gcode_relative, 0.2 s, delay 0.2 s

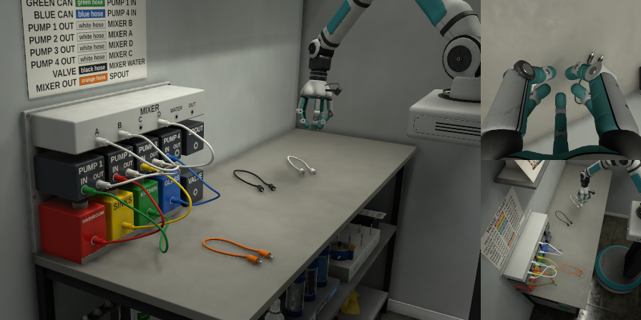R 555 -180 214, -3 22 -98, 98 20 1, 33, tips 0 -25 147, 23 -7 146, 14 20 147, -15 20 146, -23 -7 146. Base. Camera -103 1576 641, 45 -85 -29, -88 -48 3

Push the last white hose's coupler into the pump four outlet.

G91 G1 X-2.6 Y-5.5 Z-2.6 A1.2 B-0.1 C1.7 S33.3
